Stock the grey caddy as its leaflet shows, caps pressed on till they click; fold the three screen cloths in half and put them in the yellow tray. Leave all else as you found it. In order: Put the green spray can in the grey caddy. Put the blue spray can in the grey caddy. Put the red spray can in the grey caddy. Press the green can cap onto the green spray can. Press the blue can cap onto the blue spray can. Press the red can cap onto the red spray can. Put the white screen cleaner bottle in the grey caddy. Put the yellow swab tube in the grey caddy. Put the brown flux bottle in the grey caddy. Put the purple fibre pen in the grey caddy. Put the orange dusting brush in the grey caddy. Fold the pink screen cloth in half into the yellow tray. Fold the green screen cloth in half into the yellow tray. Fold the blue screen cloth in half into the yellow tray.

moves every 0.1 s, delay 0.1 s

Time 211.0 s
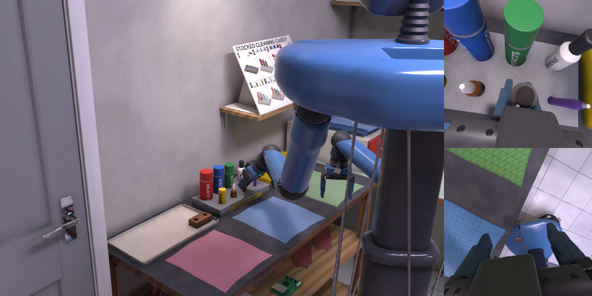C521 R612713674500600500599500490094e648662603 L523719711454579541567500574019e559669608

L500503500
hold
hold
L500500499500500500519
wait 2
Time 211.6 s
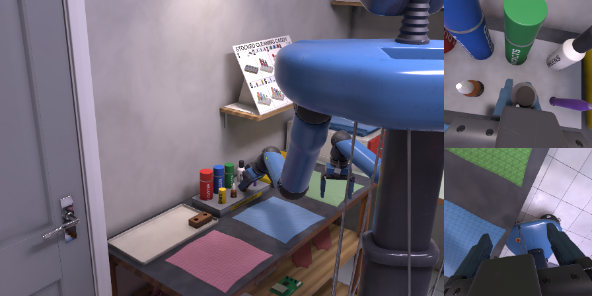C521 R612713674500600500599500490094e648662603 L523721711454579542567500574019e559669608

hold
L500499500
hold
hold
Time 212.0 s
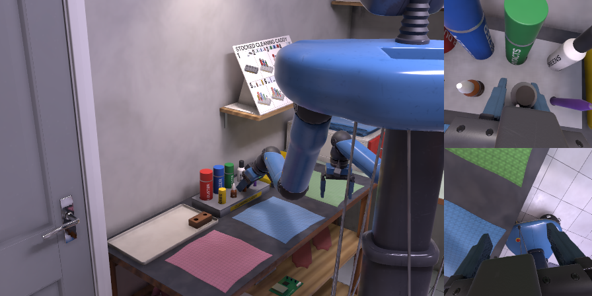C521 R612713674500600500599500490094e648662603 L522721711454579541567500574038e559669607

hold
hold
R500500499500499500500 L504497497
R500500499500498500500 L508493493
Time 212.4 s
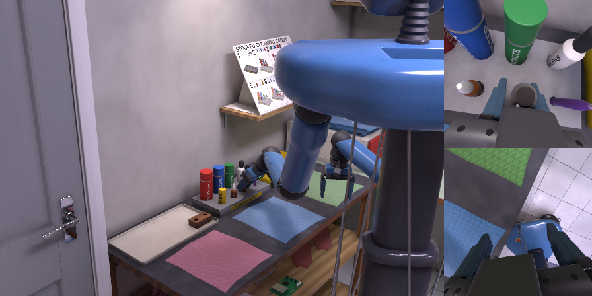C521 R612713674500600500599500490094e648662603 L523721711454579541567500574038e559669607

R501500499500497500500 L514488488
R502499499500495500500 L519484484
R503499499500493500500 L524479480
R503500498500491500500 L528477477
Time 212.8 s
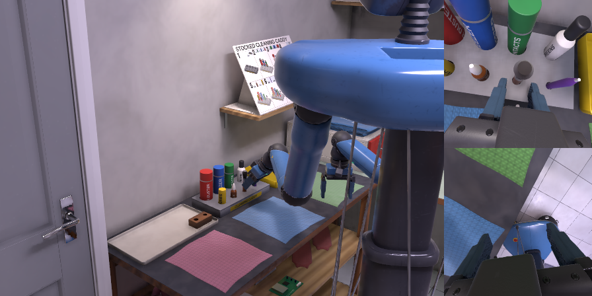C521 R613713674500600500600500496094e648662602 L530715705455579542567500574038e561671602

R503501498500488500500 L526481479498503501500
R504500498500485500496 L520487484497507502505
R504500498500486500500 L514494490496511502500
R503500498500488500495 L511499494495515502503
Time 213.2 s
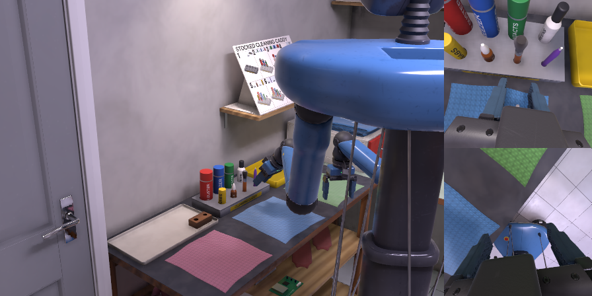C521 R615713673500600500599500515094e649663602 L540707697456579543572503569038e564675594

R502500498500490500505 L509501495495516502500
R502500499500491500490 L508502495495515502500
R503500499500492500500 L508501495495515502500
R503500499500492500496 L508502495494516502500
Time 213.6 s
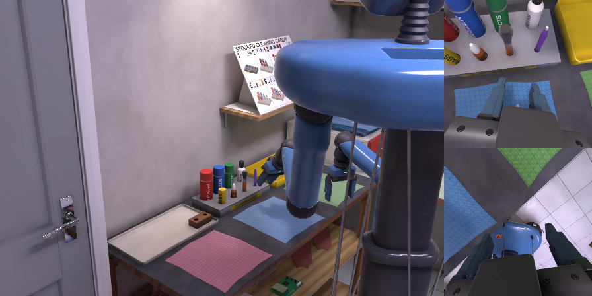C521 R616713672500600500595500530089e650664601 L544708695464581546586510550041e564676590

R503500498500491500500 L509501495495516502500
R502500498500491500500 L509501495495516502503
R502500498500491500500 L508502495495515502500
R503500499500491500500 L508502494495515502504
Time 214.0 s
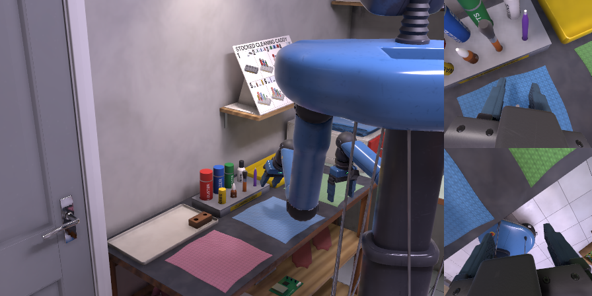C521 R617713671500600500590500543085e650664600 L548708692473584547595516526041e564676587

R503500499500491500497 L509502494494516502500
R502500498500491500495 L509501495494516502500
R502500498500492500500 L508501495495516503500
R503500499500492500504 L508501494495515503500
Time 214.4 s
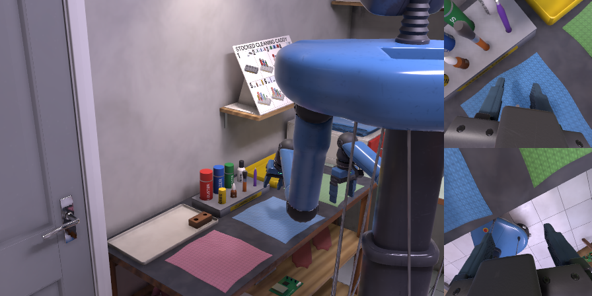C521 R618714671500600500583500555085e651665599 L551709690481587545598521501045e564677586

R503500499500491500500 L508501494495515502500
R502500499500491500500 L508502494495516502504
R502500498500491500500 L508502493495516502500
R502500498500491500496 L509501494494515502500
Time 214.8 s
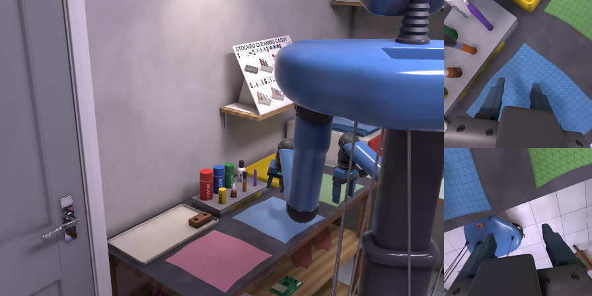C521 R619714670500600500575500566079e652665599 L555710687488590542594524476045e564677585

R502500498500491500500 L509501494494515502500
R503500499500491500500 L509502494495516502506
R503500499500492500500 L508502493495516502500
R502500499500492500497 L508501493495515502500
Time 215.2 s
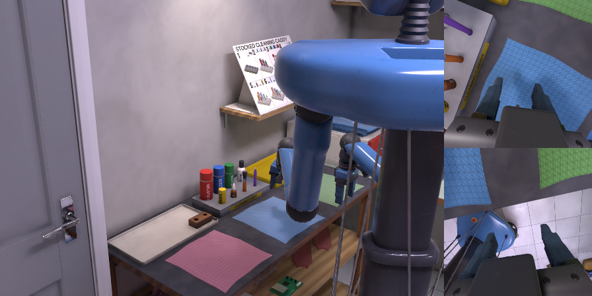C521 R620714670500600500566500575075e652666598 L559711684495593537585524452051e564677585

R502500498500491500500 L508501494495515502500
R502500498500491500500 L508501494494516502500
R503500499500491500500 L507501494494516502500
R503500499500491500497 L508501493495515502503
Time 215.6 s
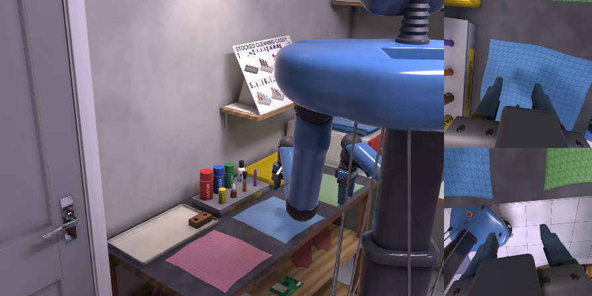C521 R621714669500600500555500584072e653666597 L562712682500595530570522432051e564676587

R502500499500491500507 L508502493495515502500
R502499498500491500500 L507502493495516503504
R503499498500492500500 L507501493495516503500
R503500499500492500496 L508501493494515502505
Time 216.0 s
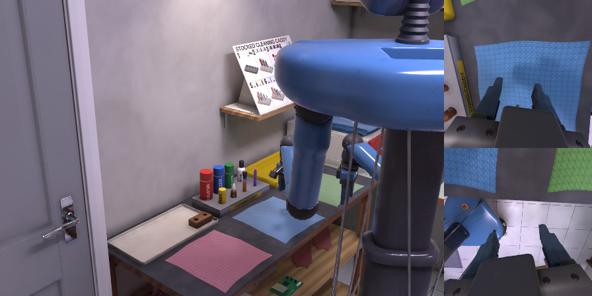C521 R622714669500600500543500590069e653667596 L565713679502597522550518416055e564676588

R503501499500491500500 L508501493494515502500
R502500498500491500495 L507501493495516502500
R502500498500491500505 L507501493495516502500
R502500498500491500490 L507501493495515502500
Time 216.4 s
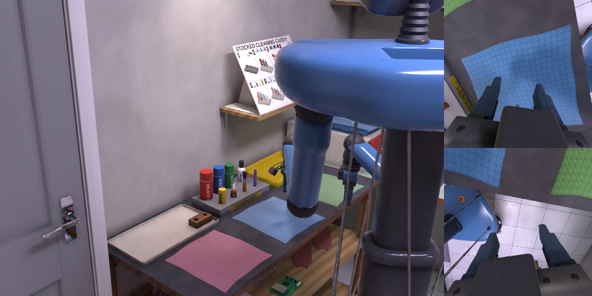C521 R623714668500600500530500595064e654667596 L569713676503599514528512405056e565676590

R503500499500491500500 L507501493495515502500
R503500499500492500497 L507501494495515502503
R502500499501492500500 L506501495495514502500
R501500499501493500500 L505501494495513502504
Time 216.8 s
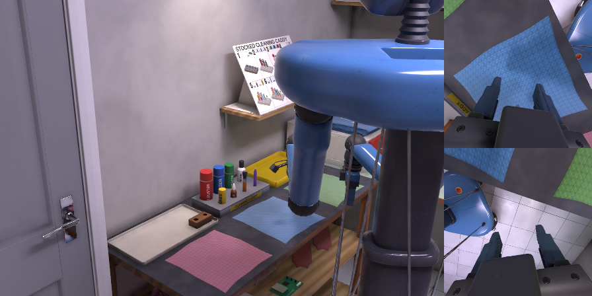C521 R624714667500600500518500598059e655668595 L572714673502600505505505400056e566675592

R501500499500494500500 L504501495496510502500
R501500499500496500500 L503500497498507501500
R501500499500498500500 L502500498499504500500
hold
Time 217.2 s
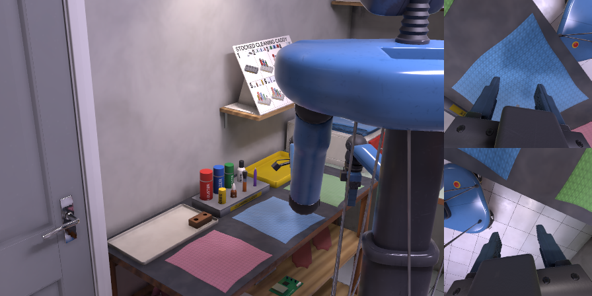C521 R625714667500600500510500600061e655668594 L573714671500600500491500400060e567675594

hold
hold
R500499500500500500503
L500499500
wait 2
R500500499500500500503
R500500499500500500496 B500500502
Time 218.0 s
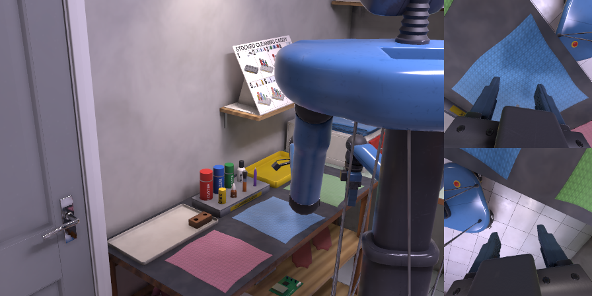C521 R625714667500600500509500600064e655668594 L573714671500600500491500400060e567675594

B500500509
B500500519
B500500529
B500500538
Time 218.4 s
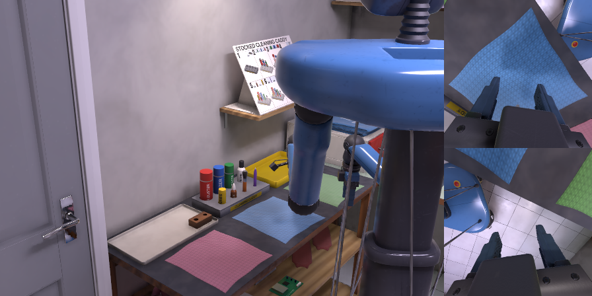C521 R621714667500600500506500600060e654668595 L570714670500600500494500400060e565675592

B500500546
B500500554
B500500562
B500500568
